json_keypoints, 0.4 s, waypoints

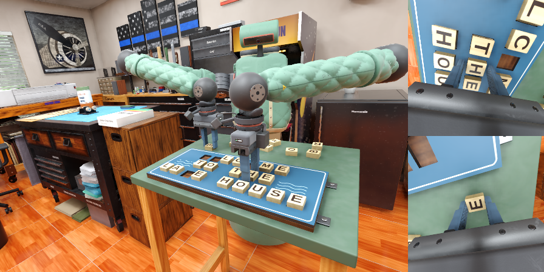R 651 -214 22, 0 0 -100, -43 -90 0, 35. L 892 -58 32, 0 0 -100, -92 40 0, 46. Base. Camera 1390 -45 297, -92 -24 -30, -22 97 -10
{"right": {"points": [650.8, -213.8, 142.0, 662.4, -189.4, 22.0, 638.8, -239.1, 22.1]}, "left": {"points": [892.3, -57.8, 152.2, 861.8, -45.0, 32.2, 922.4, -71.2, 32.2]}, "base": [0.0, 0.0, 0.000]}

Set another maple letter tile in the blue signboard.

{"right": {"points": [656.7, -212.1, 174.2, 664.6, -191.2, 54.3, 649.2, -232.4, 54.1]}, "left": {"points": [882.4, -51.1, 173.0, 852.7, -36.2, 53.1, 911.4, -66.6, 53.0]}}
